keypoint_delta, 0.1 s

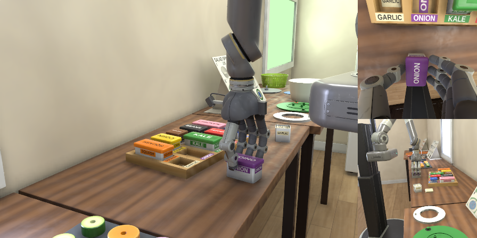R 157 304 828, 3 100 4, 65 -5 76, 56, tips 0 -42 175, 30 36 177, 0 37 177, -30 37 177. Base. Camera 1220, 0 24 97, 100 2 0

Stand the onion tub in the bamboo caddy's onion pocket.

R500496498498500497503500505t500500500i500500500m500500500r500500500
